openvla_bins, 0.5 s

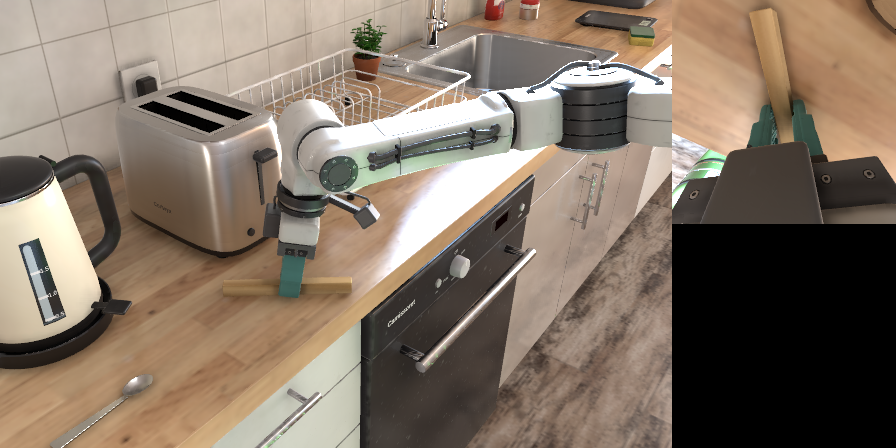R -64 81 915, -16 85 51, -2 -52 86, 21. Camera 563, -1 -85 -52

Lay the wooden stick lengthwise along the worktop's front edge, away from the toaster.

128 121 123 128 128 128 1
